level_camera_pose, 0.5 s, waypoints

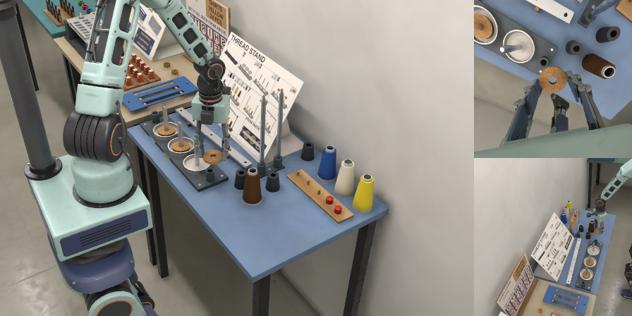R -71 1004 1317, 1 100 -1, 97 -1 -23, 57. Base. Camera 1151, 0 62 79, 100 0 0
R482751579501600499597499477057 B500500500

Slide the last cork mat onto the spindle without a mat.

R468749604500600500597500477049
